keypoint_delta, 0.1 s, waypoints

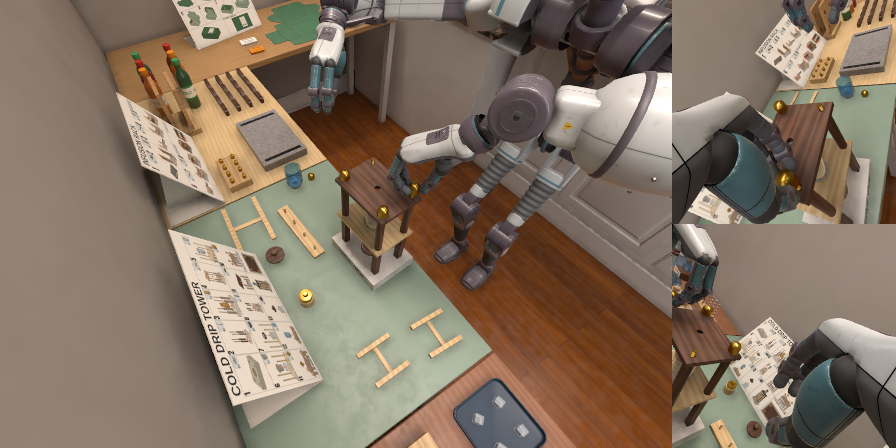R -41 470 701, -11 94 -32, -30 -34 -89, 36, tips 22 30 153, 34 86 154, 9 87 155. L 150 514 459, -2 100 0, 97 2 -24, 16, tips 22 -38 153, 34 -75 155, 8 -74 154. Base. Camera 861, -3 82 58, 100 4 0

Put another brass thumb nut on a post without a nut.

R501498500501502503499499495t500500500i500500500m500500500 L500500502485500505513501498t501486497i498509497m500505498 B500500501
